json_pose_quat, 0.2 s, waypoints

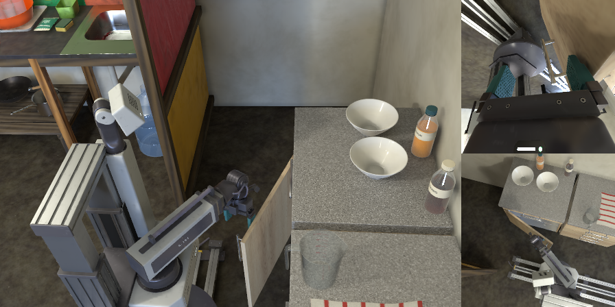R 294 288 602, 0 -25 -97, 91 -40 10, 94. Camera 518 -828 2040, -15 71 -69, 99 12 -9
{"arm": {"position": [0.294, 0.288, 0.602], "rotation": [0.104, 0.836, 0.535, -0.066], "gripper": 0.094}}

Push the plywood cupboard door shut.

{"arm": {"position": [0.331, 0.271, 0.602], "rotation": [0.113, 0.830, 0.544, -0.045]}}
